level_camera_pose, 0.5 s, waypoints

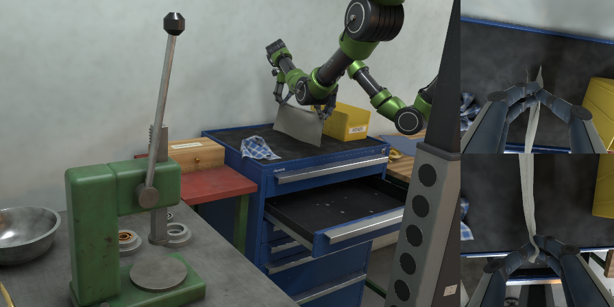R 391 387 1652, -2 100 4, 83 -1 56, 0, tips 0 -10 145, 12 1 147, -12 1 146. L 255 385 1853, -2 100 4, 83 0 56, 0, tips 0 6 141, 12 -5 144, -12 -5 144. Base. Camera 1489, 2 33 95, 100 -6 0
R598597663498600504583499556000t500500500i500500500m500500500 L564596713498600504583500556000t500500500i500500500m500500500 B500500500

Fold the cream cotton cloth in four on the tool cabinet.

R590594658486599498583513555000t500521489i500483491m500485492 L556594708t500488494i500511495m500510496
